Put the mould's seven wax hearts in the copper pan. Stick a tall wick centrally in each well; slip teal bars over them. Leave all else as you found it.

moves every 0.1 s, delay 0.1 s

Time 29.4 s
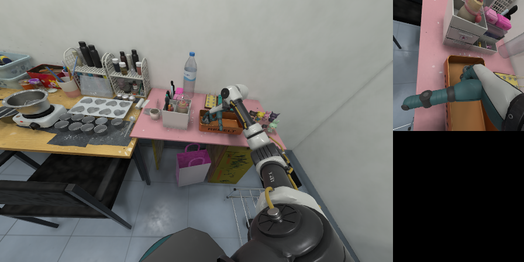C545 R545626387519596480420527554096t595477582i520542563m501634617r488602623l479537555e577593311 E462536

Rm505505497
Rm504506496
Rm503506496r499506499
Rm502506496r499507498
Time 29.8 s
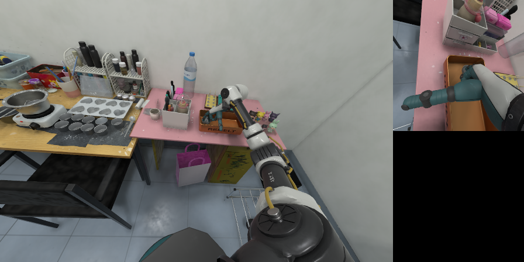C545 R545627387519596480420527554096t595477582i520542563m505634618r488602623l479537555e577593311 E462536

Rm501506496r498507498
Rm499504497r498506498
Rm497501499r497506498
Rm496497502
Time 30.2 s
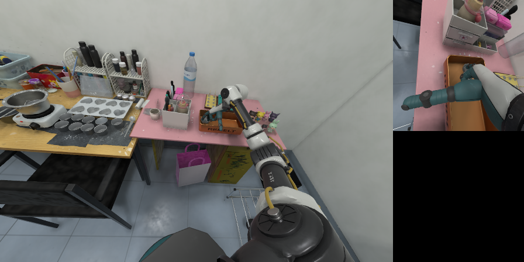C545 R545627387519596480420527554096t595477582i520542563m506639614r487611620l479537555e577593311 E462536

Rm497496503r500502499
Rm500497502r502501500
Rr502500500
hold
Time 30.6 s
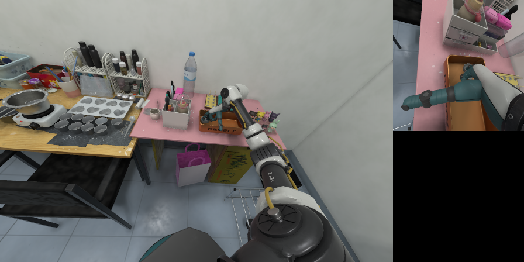C545 R545627387519596479420527554096t595477582i520542563m503636616r486616619l479537555e577593311 E462536

hold
R501497498
R502496497
R502491497
R502485498
R502480499500501500500
